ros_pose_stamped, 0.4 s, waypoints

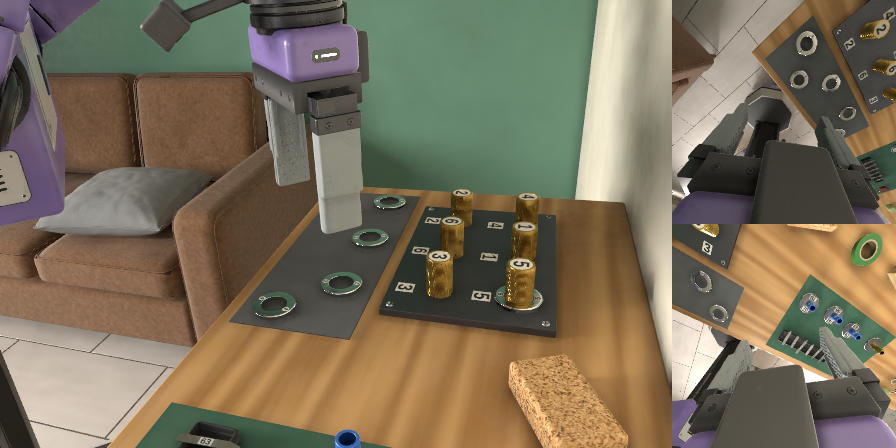R 337 -499 237, 0 0 -100, 0 -100 0, 94. L 512 -51 233, 0 0 -100, 0 -100 0, 94. Camera 203 -894 407, 32 84 -44, 92 -39 -7
right_pose: {position: {x: 0.3375, y: -0.4987, z: 0.2369}, orientation: {x: -1.000, y: 0.000, z: 0.000, w: 0.000}}
right_gripper: {position: 0.0940}
left_pose: {position: {x: 0.5116, y: -0.0506, z: 0.2330}, orientation: {x: 1.000, y: 0.000, z: 0.000, w: 0.000}}
left_gripper: {position: 0.0940}

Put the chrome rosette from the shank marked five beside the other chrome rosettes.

right_pose: {position: {x: 0.3570, y: -0.4940, z: 0.2306}, orientation: {x: -1.000, y: 0.000, z: 0.000, w: 0.000}}
